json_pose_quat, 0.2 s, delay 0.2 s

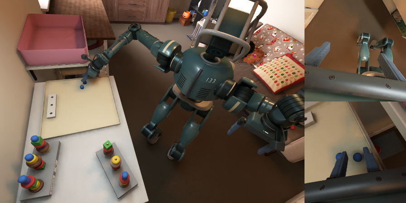R 336 -630 53, 43 -48 -77, -74 -67 0, 36. L 299 293 320, 0 0 -100, 0 -100 0, 110. Base. Camera 753 79 778, -60 -27 -76, -57 80 17
{"right": {"position": [0.336, -0.630, 0.053], "rotation": [0.141, 0.858, -0.383, 0.311], "gripper": 0.036}, "left": {"position": [0.299, 0.293, 0.320], "rotation": [0.000, 1.000, 0.000, 0.000], "gripper": 0.110}, "base": [0.000, 0.000, 0.000]}

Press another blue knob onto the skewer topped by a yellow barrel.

{"right": {"position": [0.336, -0.631, 0.024], "rotation": [0.141, 0.858, -0.383, 0.310]}, "left": {"position": [0.300, 0.293, 0.320]}}
